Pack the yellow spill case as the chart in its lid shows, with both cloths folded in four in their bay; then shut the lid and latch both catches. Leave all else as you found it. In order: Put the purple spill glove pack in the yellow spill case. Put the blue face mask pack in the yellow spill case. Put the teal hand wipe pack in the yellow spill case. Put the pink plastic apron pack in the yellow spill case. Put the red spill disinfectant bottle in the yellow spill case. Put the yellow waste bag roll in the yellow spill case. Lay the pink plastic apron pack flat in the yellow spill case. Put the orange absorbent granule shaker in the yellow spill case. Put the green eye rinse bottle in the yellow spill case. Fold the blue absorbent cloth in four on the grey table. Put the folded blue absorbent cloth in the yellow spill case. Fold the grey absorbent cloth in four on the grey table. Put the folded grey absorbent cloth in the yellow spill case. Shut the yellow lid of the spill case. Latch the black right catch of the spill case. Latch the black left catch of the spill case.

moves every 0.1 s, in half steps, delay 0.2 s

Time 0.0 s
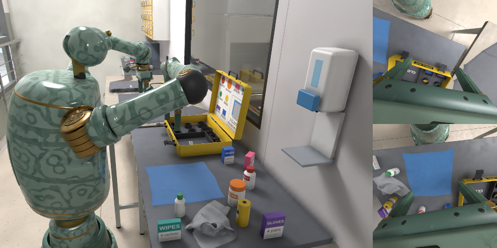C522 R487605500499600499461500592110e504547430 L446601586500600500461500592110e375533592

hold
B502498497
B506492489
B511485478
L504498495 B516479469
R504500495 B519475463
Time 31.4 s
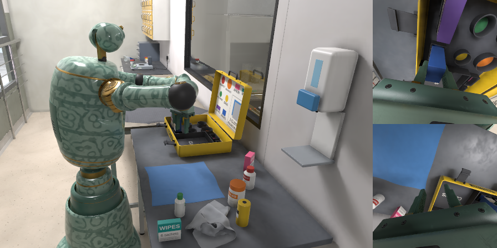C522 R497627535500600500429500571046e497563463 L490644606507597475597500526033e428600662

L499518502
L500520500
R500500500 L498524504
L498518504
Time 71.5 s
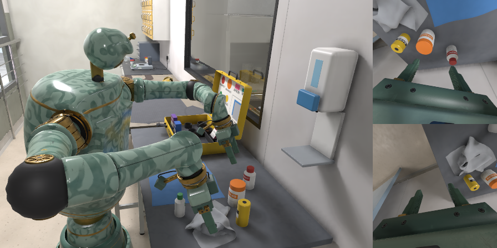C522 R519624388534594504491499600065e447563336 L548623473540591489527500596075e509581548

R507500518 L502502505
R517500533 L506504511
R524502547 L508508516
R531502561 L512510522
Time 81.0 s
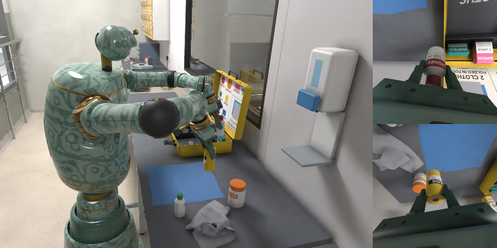C522 R524622478531594514460500592041e487557402 L541624556542591498502501600048e479584616

L497496501 B491554549
B492549545
B493545540
B494540535
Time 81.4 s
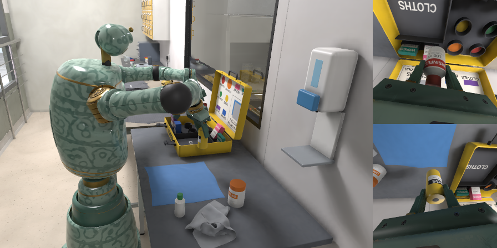C522 R521622516529594518448500585041e494557440 L527624596542591504489501599048e453584651

B496533530
B497524522
B498516514
B499507506
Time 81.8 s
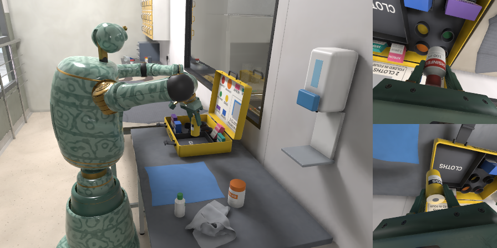C522 R512622551527594521437500578041e496557467 L509624631542590509476501597048e432584672

hold
hold
hold
hold
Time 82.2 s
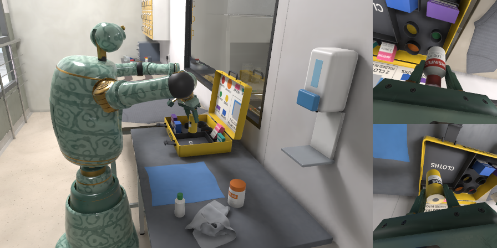C522 R510622558526594522435500576041e496557474 L504624637541591511474501596048e427584677

R498498499
hold
hold
hold
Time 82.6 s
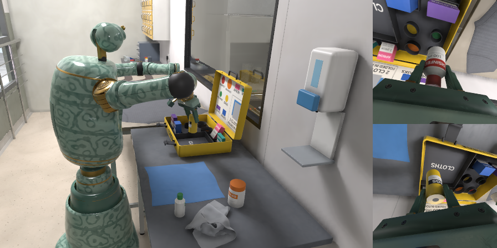C522 R510622557526594522435500576041e496557474 L505624637541591511474501596048e427584677

L504498502
L510500502
L520502504
L532502507
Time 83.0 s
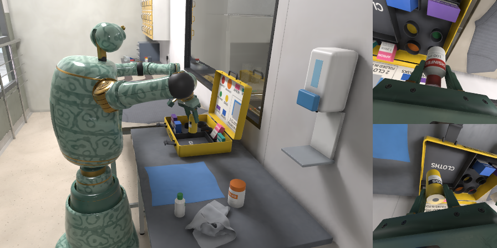C522 R510622557526594522435500576041e496557474 L505624637541591511474501596048e427584677

L542504509
L546506510
L547508511
L546510510503500499500
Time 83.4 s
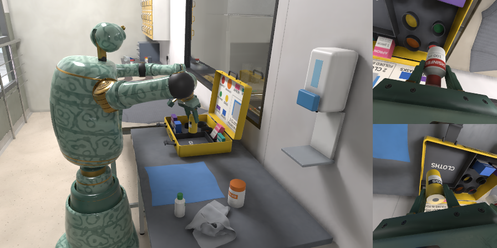C522 R511622557526594522435500576041e496557474 L513625639541591511474501596048e431585674

L539516510
L530522506
L524526506
L517524505
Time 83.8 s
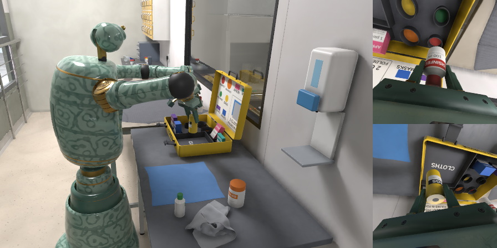C522 R511622557526594522435500576041e496557474 L523629641541591511474500596048e436587669

L510516502
L506510500
L502504501
hold
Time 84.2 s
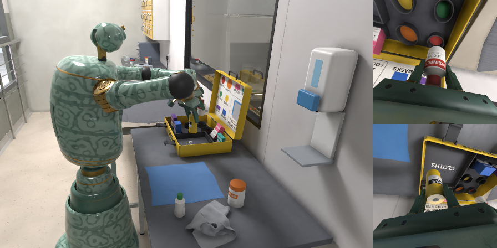C522 R511622557526594522435500576041e496557474 L526634642541591511474500596048e438590666

L498498499
hold
L499500497
L503508497500498500500
L507516494
L507526494500498500500
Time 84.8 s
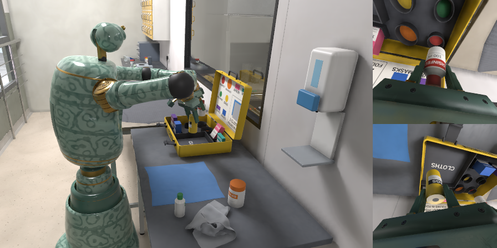C522 R511622557526594522435500576041e496557474 L527634642541590511474500596048e438590666

L503532497
L499534497
L498530499
L498520499
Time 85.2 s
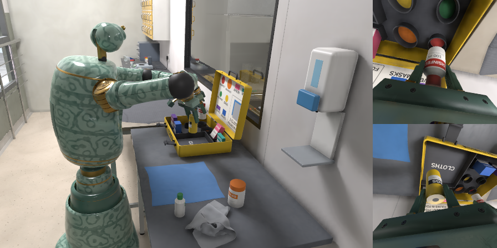C522 R511622557526594522435500576041e496557474 L528640641540591512472500596048e439593663

L498512499
hold
hold
hold
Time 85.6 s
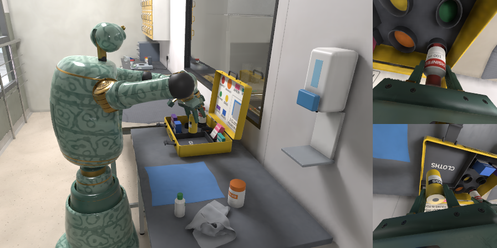C522 R511622557526594522435500576041e496557474 L528645641541591512472500596048e439596663

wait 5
L499502502
L500506500
L498510499
L498514499
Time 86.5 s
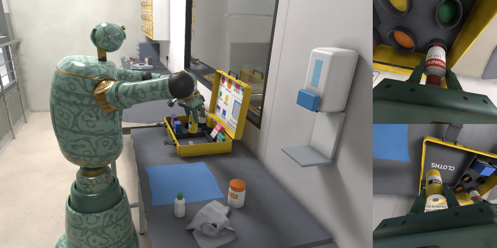C522 R511622557526594522435500576041e496557474 L528646641541591512472500596048e439596663

L498516499
L498516499
L498516499
L498514499
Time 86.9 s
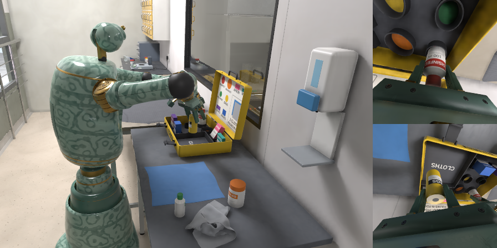C522 R511622557526594522435500576041e496557474 L528649641541591512472500596048e439598662

L500512500499500497500
L499508502
L497502501
hold
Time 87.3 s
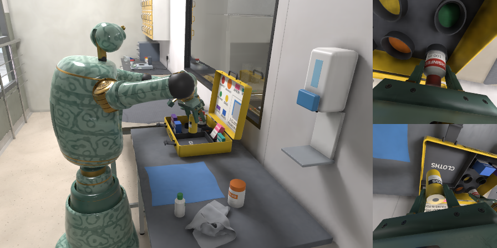C522 R511622557526594522435500576041e496557474 L528653641541590512472500596048e439600662

hold
L498504499500500500511
hold
hold
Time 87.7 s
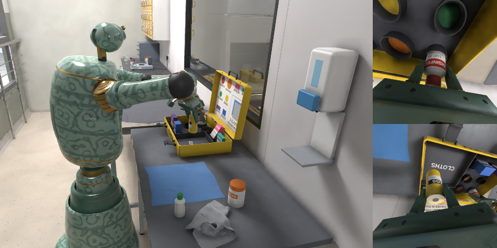C522 R511622557526594522435500576041e496557474 L528653641542590511472501596048e438600662

L500498500
hold
hold
L498494499
L498490499
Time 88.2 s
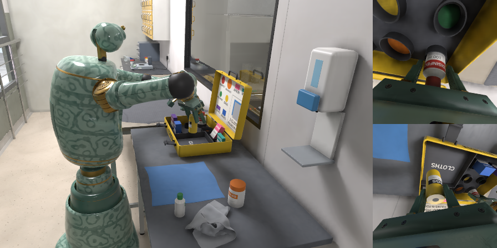C522 R510622557526594522435500576041e496557474 L528653641542590511472501596059e438600662

L496484498
L492480499
L488472497
L486466496
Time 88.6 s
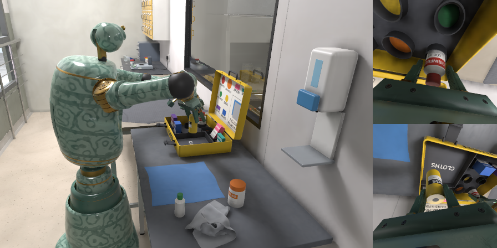C522 R511622557526594522435500576041e496557474 L528651641542590511472501596059e438599663

L486460496
L485456494
R499498502 L484456496
R499498508 L482458501499500502503
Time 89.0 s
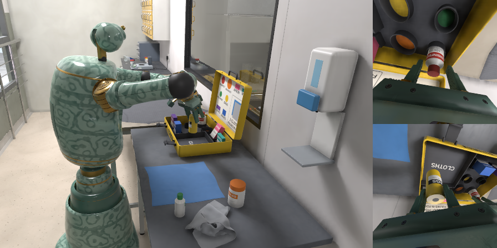C522 R511622557526594522435500576041e496557474 L525644641542590512472501596059e437596665

R498500530500498500500 L474466511499502502500
R500500552500494500500 L465474520502504501504
R501500565500494500500 L459480531500504500500
R501500570500494500500 L453482534499504502504
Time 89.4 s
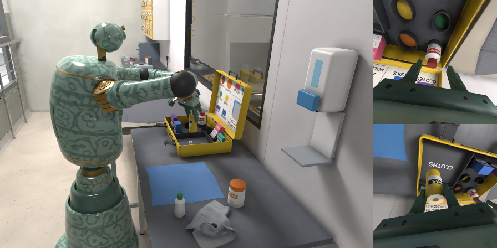C522 R511622562526594523434500576041e497557477 L520635642542590511473500596065e434592669

R500500572501494498500 L453484534499506502500
R500500572501492498500 L452484536499506502503
R500500572501492498500 L452484536499506502500
R500500572501494498500 L453484534500504500504
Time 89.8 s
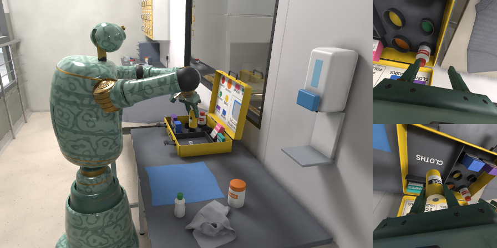C522 R511623577525594523431500572041e501556491 L510631649542590510477500597072e426590677

R502502572502494501500 L452484536502504501500
R503500571502492501500 L452484536501506503504
R502500572501492498500 L452482536499506502500
R500500572501494498500 L453484534499506502503
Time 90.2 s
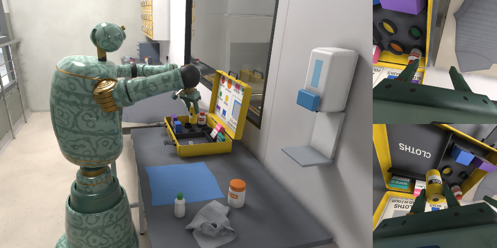C522 R511623593523594525427500569041e503557506 L500628657542590509481500598080e415589685

R499500569501494498500 L456486533
R502504562501494498500 L460486529500504500500
R502516542 L468488524500504500500
R500528520 L474490520
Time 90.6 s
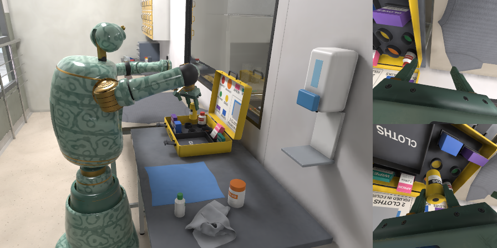C522 R511624609522594526424500565041e501558521 L490625664542591507484500599083e403587689

R500528506 L482492512502502501500
R500518500500498500500 L491494507500502500503
hold
R501502498 L497500501
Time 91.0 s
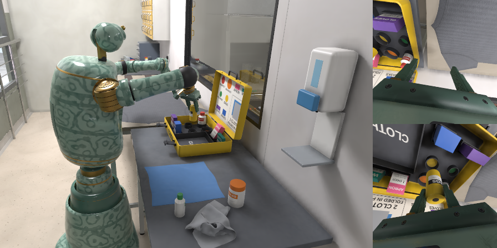C522 R512629613523594526423501564041e500562528 L485623668542591506487499599084e396586691

hold
hold
R498498499
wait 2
R498504499500502500500
R497512501
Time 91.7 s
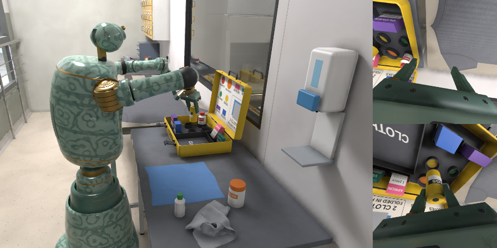C522 R512630613522594526423501564041e501563528 L485623668542591506487500599086e396586692

R497524501502502501500
R498532499502504501500
R498534499
R498534499
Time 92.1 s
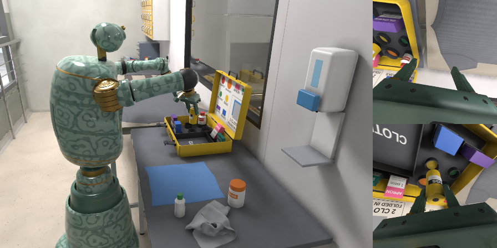C522 R512634613522594526424500565041e501564528 L485623668542591506487500599086e396586692

R498530499
R498524499
R498516499
R498510499
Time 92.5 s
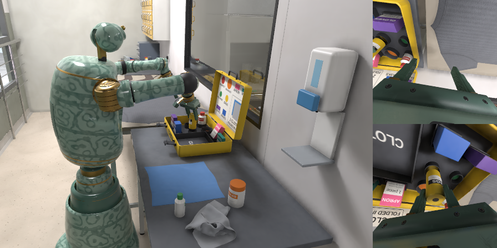C522 R511641613523594526425500566041e501569529 L485623668542591506487500599086e396586692

hold
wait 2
R501498498
R501500498
hold
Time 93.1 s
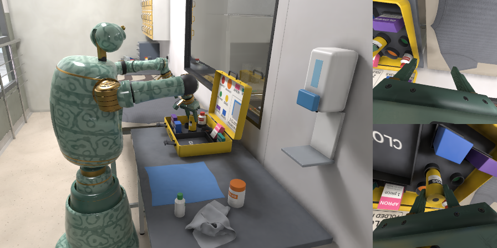C522 R511644613523594526424500566041e501570529 L485623668542591506487500599086e396586692

R499500497
R500504496
R502508496
R501514498
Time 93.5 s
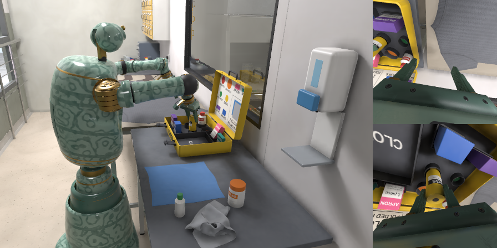C522 R511644613523594526424500566041e501571529 L485623668542591506487500599086e396586692

R500516500
R498518499
R498518499
R500516500
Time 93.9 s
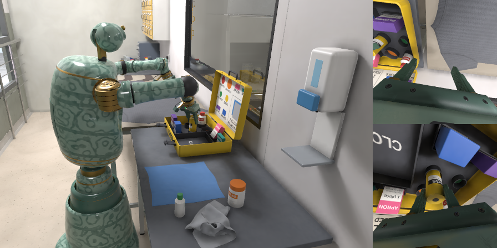C522 R512647613522594526425500566041e501572529 L485623668542591506487500599086e396586692

R500512500
R498508499
hold
hold
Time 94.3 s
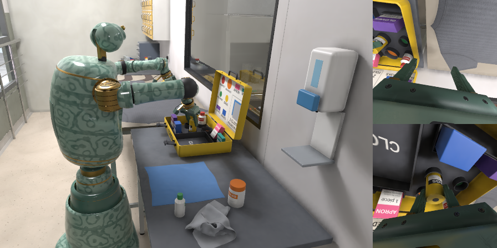C522 R512650613523594526425500566041e501574530 L485623668542591506487500599086e396586692

R498508499500500500515
hold
R500508500
hold
hold
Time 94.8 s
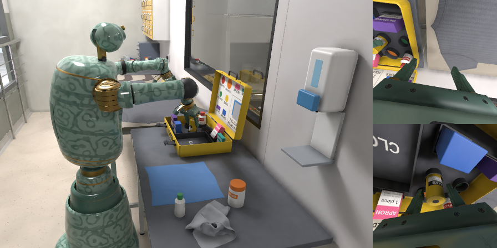C522 R512651613523594526425500566056e501575530 L485623668542591506487500599086e396586692

hold
hold
R499492497
R497484497
R495472496
